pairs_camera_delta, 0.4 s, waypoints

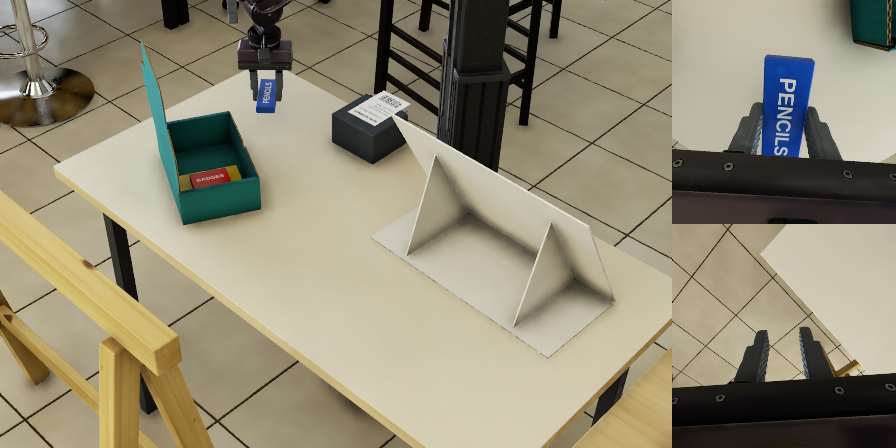R -236 -479 2269, 0 77 64, 13 64 -76, 30. L -147 -278 2130, 0 77 64, -100 -2 2, 39. Base. Camera 1240, 0 -76 -65

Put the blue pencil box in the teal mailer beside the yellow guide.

R: position x=+0 y=+0 z=+0 rotation rx=+0.1 ry=+0.0 rz=+0.0 | L: position x=-36 y=+3 z=-57 rotation rx=+0.0 ry=-31.1 rz=-26.3 grip=-5 | base forward=+0 left=+0 turn_left=+0.0
